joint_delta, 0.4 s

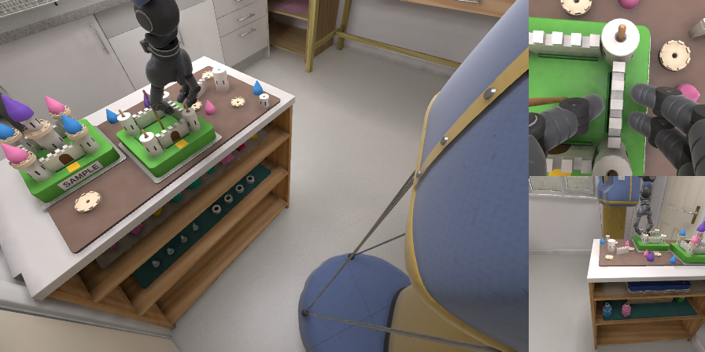R joints 108 22 -126 114 -63 -17 -76, 756 -107 912, 35 -11 -93, -28 -96 1, 25, tips 0 -24 177, 15 23 178, -15 23 178. Torso joints 737. Camera 250 279 1305, 32 -52 -79, -89 -45 -6

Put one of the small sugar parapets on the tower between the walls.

R572528530516467585492499t500500500i500499500m500500500
